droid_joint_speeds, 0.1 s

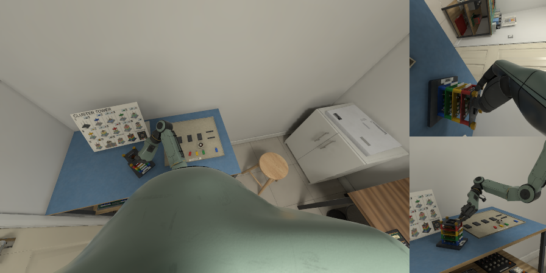R joints -13 19 80 57 -106 -151, 509 297 155, 24 68 -69, -94 33 0, 9, tips 20 35 149, 21 76 151, 8 52 90, -14 48 80. Torso joints 826. Base. Camera 97 -14 941, 52 -11 -85, -20 -98 0

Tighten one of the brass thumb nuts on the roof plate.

[0.00, -0.01, 0.02, 0.00, 0.00, 0.01, 0.99, 0.001, 0.010, 0.000, 0.001, -0.019, 0.001, 0.000, 0.000, 0.000, 0.000, 0.000, 0.000, 0.000, 0.000, 0.000, 0.00]
